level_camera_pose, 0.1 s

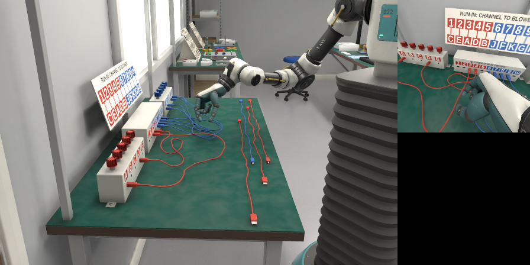R 18 403 1223, -9 85 -52, -98 0 18, 12, tips 15 28 124, 15 65 125, 6 44 74, -10 41 66, -21 39 59. Base. Camera 507, 0 35 94, 100 1 0
R504601556491585448402500518012t500500500i500500500m500500500r500500500l500500500 B500500500

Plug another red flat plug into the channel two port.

R504601556491585448402500518011i501500500m500500499 B521561513
